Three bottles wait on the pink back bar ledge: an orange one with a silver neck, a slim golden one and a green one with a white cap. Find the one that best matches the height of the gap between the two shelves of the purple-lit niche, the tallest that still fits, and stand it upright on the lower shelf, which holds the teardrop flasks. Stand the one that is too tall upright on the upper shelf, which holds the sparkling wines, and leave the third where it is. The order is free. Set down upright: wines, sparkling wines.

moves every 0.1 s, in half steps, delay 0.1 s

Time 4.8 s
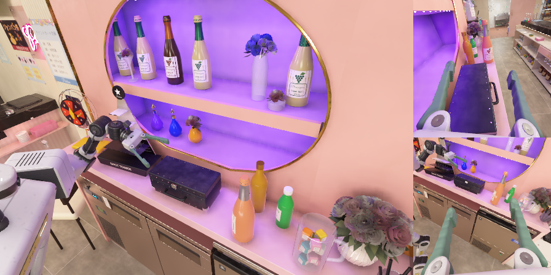C533 R454636277521520596592462488124e394677181 L439649451584521449445529421124e321685493

hold
R500494500 L500494500
R498480499e493478496 L498480499e494480501
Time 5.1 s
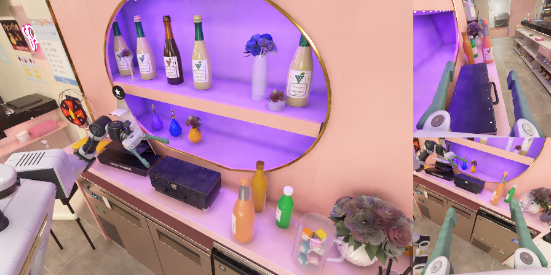C533 R454636277521520596592462488124e394677181 L439649451584521449445529421124e321685493

R497464501501500498500e489460495 L498462499501500498500e490460501
R496450500e487446494 L497448501e490446501
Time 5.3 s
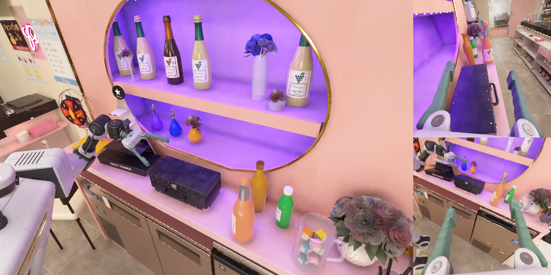C533 R454632277521520596592462488124e394675181 L439646451584520449445529421124e321683494

R498442499e490438494 L497442501501500498500e492440505
R498444499499500497500e491438492 L498442499e493442503
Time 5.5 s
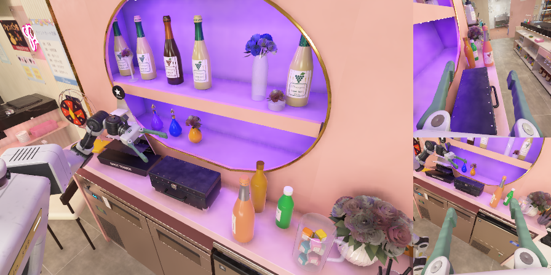C533 R453627277521520596591461488124e392670180 L438640451584520449446530422124e320677494

R498452499e489446495 L500452500e493448500
R498456499e488448497 L500456500e491450499
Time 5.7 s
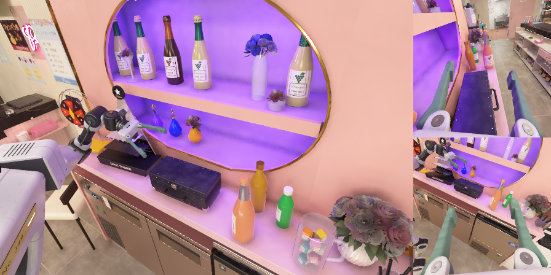C533 R453621277521520596591460488124e391663180 L438634451584520449446530422124e319671494

R500458500e486448496 L500460500e488450497
R500460500e484444495 L500460500500500500500e487448499
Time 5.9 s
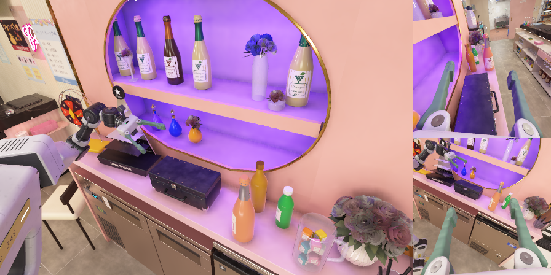C533 R453616277522520596591460488124e390657179 L438629451584519449446530422124e319665494

R500462500e483444494 L500462500e487448499
R502466501e481444493 L500466500e484448499
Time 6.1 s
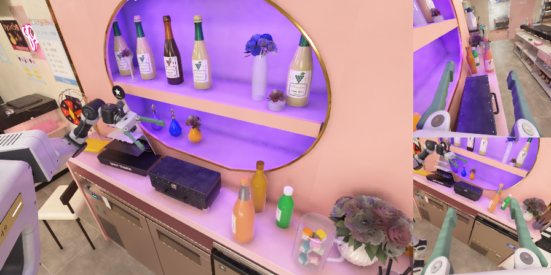C533 R453611277521520596591460488124e389651179 L438625451584519449446530422124e317660494

R504478500501500503500e478448493 L502480501499500502500e482452498
R506494501500502504500e480462494 L503496502500500504500e485464498
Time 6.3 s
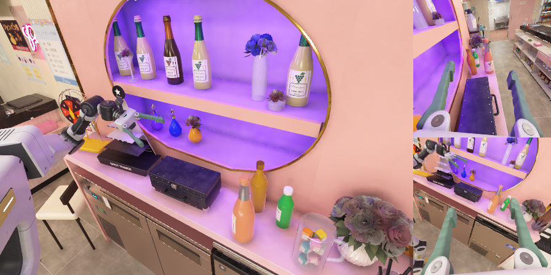C533 R453608277521520596591460488124e387645178 L438621451584519449446530422124e316654494

R506506501 L504508500e491482499
R504506500499500502500
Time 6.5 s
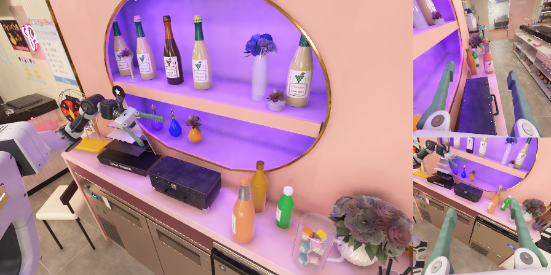C533 R454608277521520596591462488124e384640177 L439621451583521449445529422124e314650494

hold
hold
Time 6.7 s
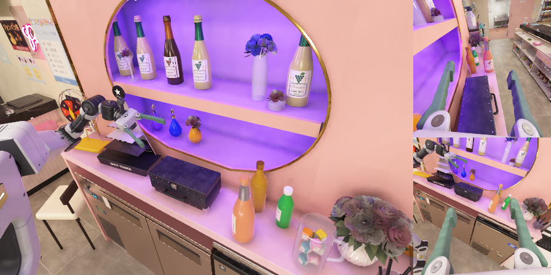C533 R455609277521521596592462488124e384640177 L439623451583521449445529422124e314649494

L501496498
L513502487497498498500
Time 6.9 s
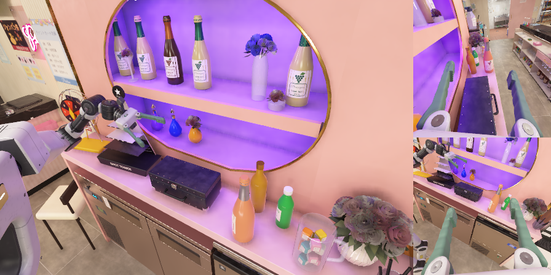C533 R454608277521521596592462488124e384640177 L439622451583521449445529422124e314649494

L531512472494496499493
L552522455490494496500
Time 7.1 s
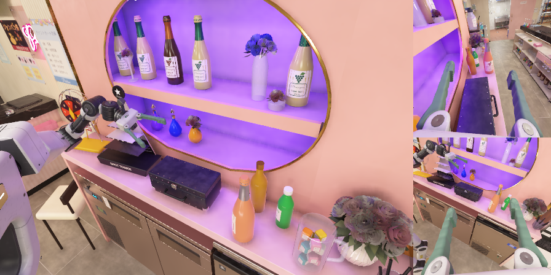C533 R454608277521521596592462488124e384640177 L441623449584520450446528421124e314649494

L568524444489494495482
L575528436486494496500
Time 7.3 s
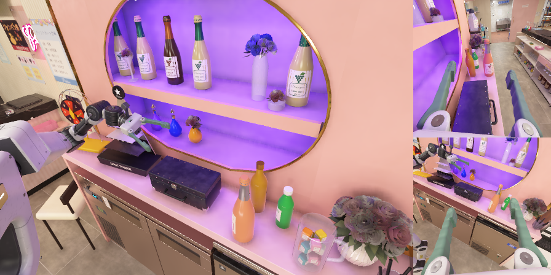C533 R454608277521521596592462488124e384640177 L447626444585517451448525419114e317651493

L579528434486492496487e578558469
L580530432488492497500e585568454
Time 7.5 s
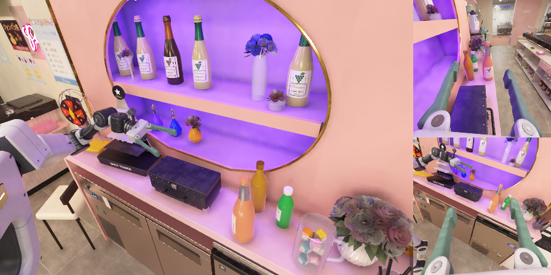C533 R454608277521521596592462488124e384639177 L455629437586514452450522416103e324655492

L579530431488492497486e586568445
L579526431488492497500
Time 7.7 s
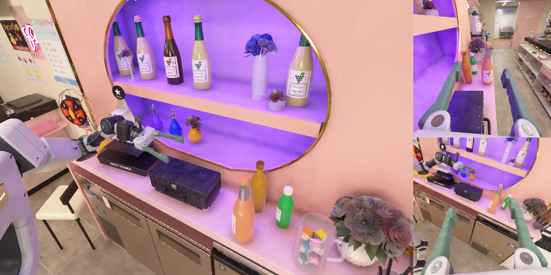C533 R454608277521521596592462488124e384640177 L464632430588511454452519414092e333662487

L580532430487492499492
L580526430487490499500
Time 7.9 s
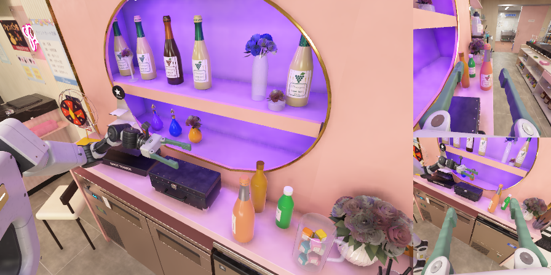C533 R454608277521521596592462488124e384640177 L472635423589508456455515412082e342669481

L577530430487490499500
L577530430487490499500
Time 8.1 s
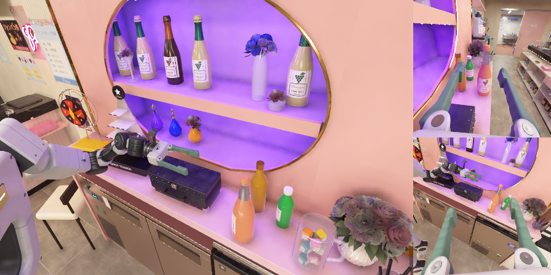C533 R454608277521521596592462488124e384640177 L481638415591506458458511410079e350675473

L579528431488490500500
L576526435488490500500
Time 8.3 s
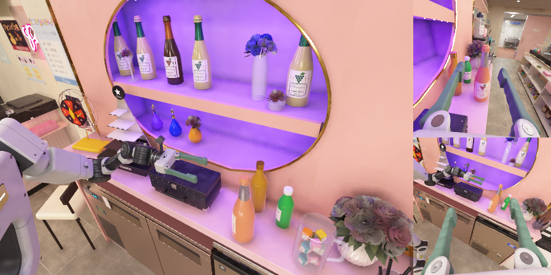C533 R454608277521521596592462488124e384640177 L489641408592503461461507408079e357680464

L572522441490492501500e551528411
L557516458493494500500e541518431
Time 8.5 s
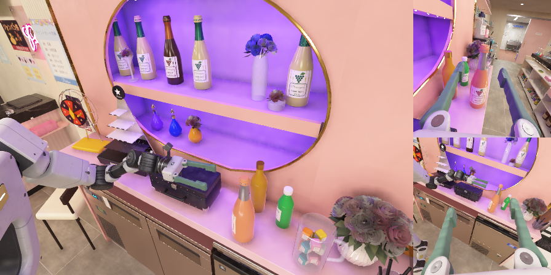C533 R454608277521521596592462488124e384640177 L497644401593502464463503407079e363684455

L540508473496496500500
L521506489
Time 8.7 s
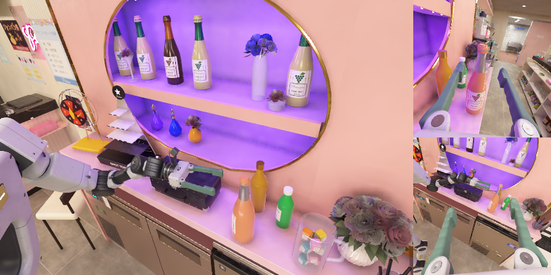C533 R454608277521521596592462488124e384639177 L503645397594502465465501406079e368686447

hold
hold
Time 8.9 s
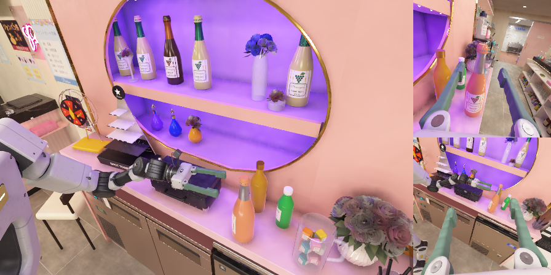C533 R454608277521521596592462488124e384640177 L504646396594501465465500406079e370686445

hold
hold
R500500500
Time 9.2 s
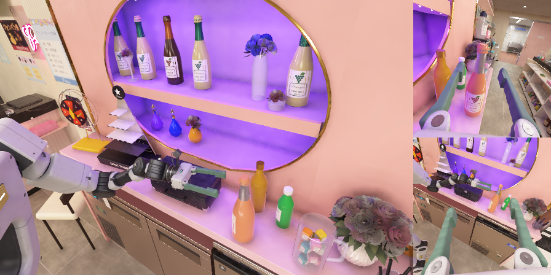C533 R454608277521521596592462488124e384640177 L504646396594501465465500406079e370686445

L512500496
L532498490
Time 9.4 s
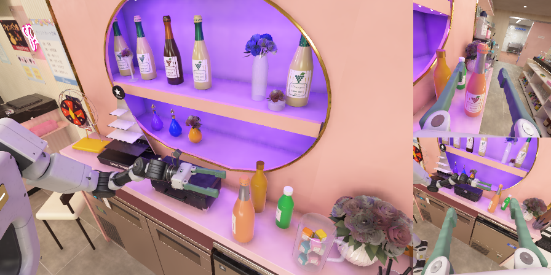C533 R454608277521521596592462488124e384640177 L504646396594501466466500406079e370686445

L552498481
L568498474499498502500
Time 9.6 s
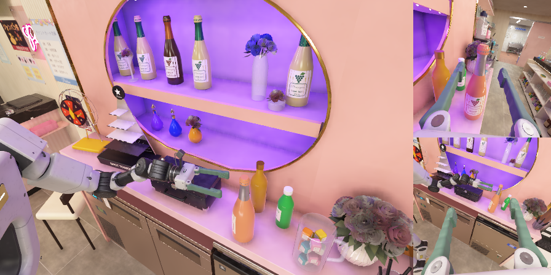C533 R454608277521521596592462488124e384640177 L509646395594501466466500406079e372685444

L569500473
L559500478
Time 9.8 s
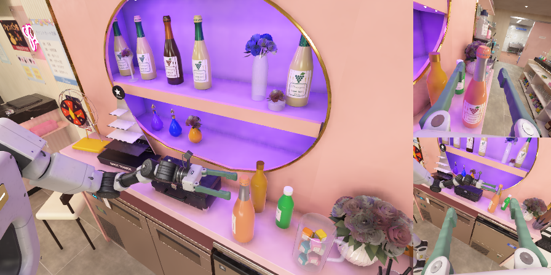C533 R454608277521521596592462488124e384640177 L516646392594502466466500406079e378683441

L546502484
L535500489
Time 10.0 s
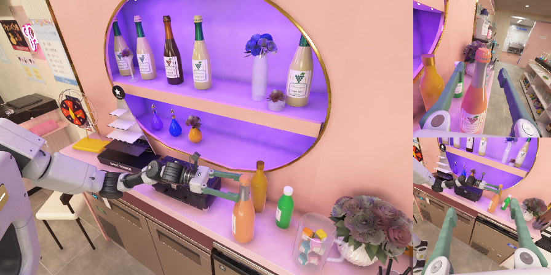C533 R454608277521521596592462488124e384640177 L522646390594502466466500406079e383680438

L524498492
hold
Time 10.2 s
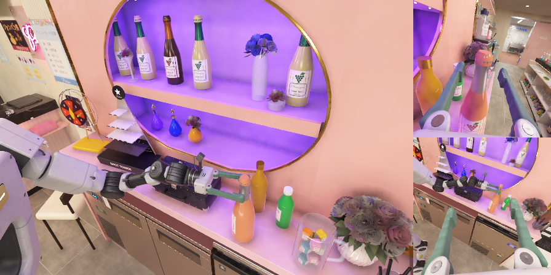C533 R454608277521521596592462488124e384640177 L526646389594502466466500406079e386679436

hold
hold
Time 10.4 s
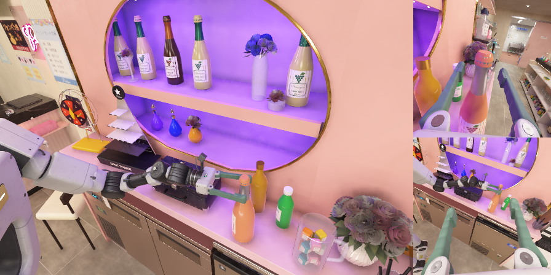C533 R454608277521521596592462488124e384640177 L526646388594502466466500406079e387678435

L500498500500500500460
L500500500500500500460
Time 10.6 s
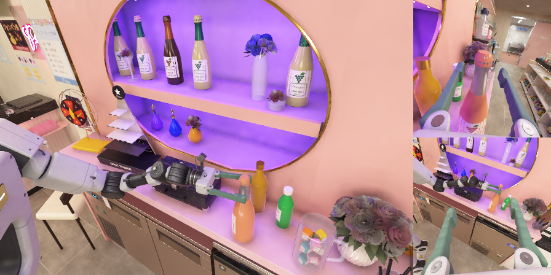C533 R454608277521521596592462488124e384640177 L526646389594502466466500406079e387678435

L500500500500500500460
L500500500500500500460
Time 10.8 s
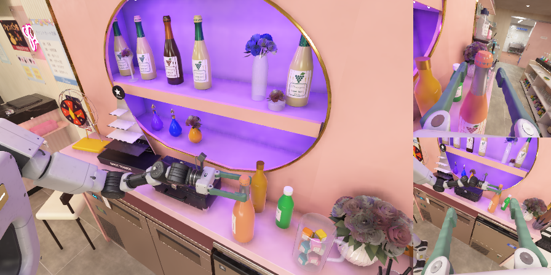C533 R454608277521521596592462488124e384640177 L526646388594502466466500406062e387678435

L500500500500500500460
L500500500500500500460
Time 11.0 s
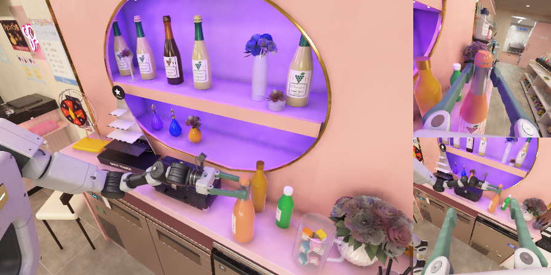C533 R454608277521521596592462488124e384640177 L526646389594502466466500406034e387678435

hold
hold
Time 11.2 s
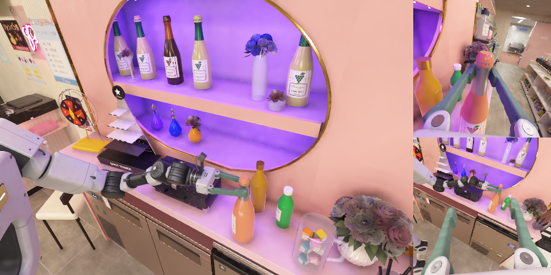C533 R454608277521521596592462488124e384640177 L527646389594502466466499406030e387678435

L498490496e501500494
L498472496e508494495
L498454496e514486500
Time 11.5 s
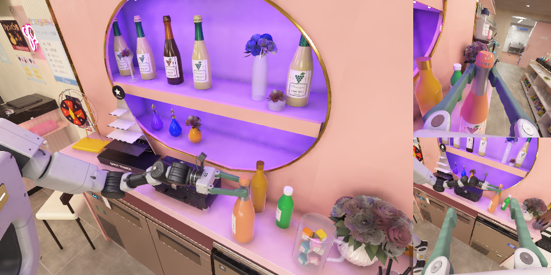C533 R454608277521521596592462488124e384640177 L527646389594502466466500406030e387678435

L498440499
L497450501
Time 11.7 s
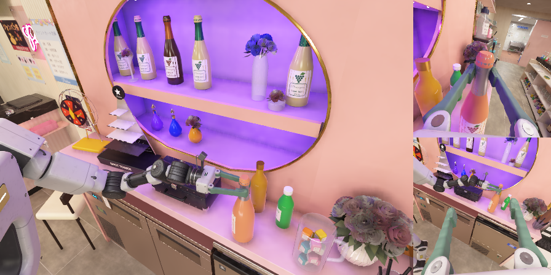C533 R455608277521521596592462488124e384640177 L527643388594503466466499406030e388677435

L496470500
hold
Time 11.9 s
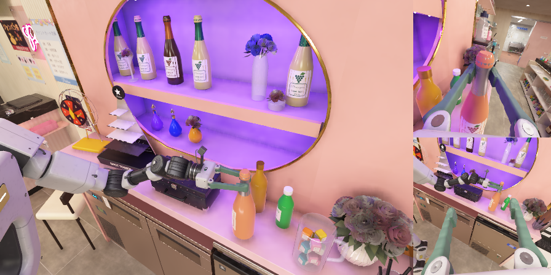C533 R455608277521520596592462488124e384640177 L527638388594503466466499406030e390675435

hold
hold
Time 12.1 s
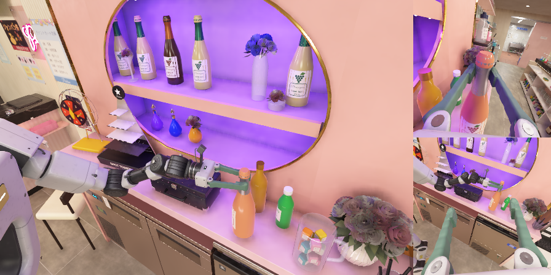C533 R454608277521521596592462488124e384640177 L526637388594502466466500406030e390675435

L495476508501498498500
L492450521500494500500
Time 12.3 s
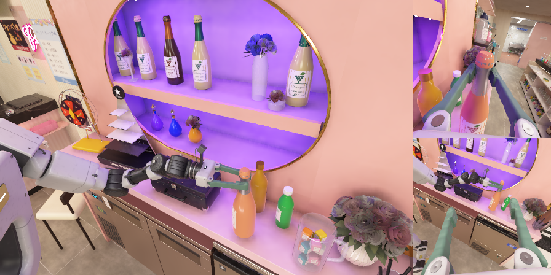C533 R455608277521521596592462488124e384640177 L527637389594502466466500406030e390675435

L490422534500490500500
L490410543501488498500e519474512
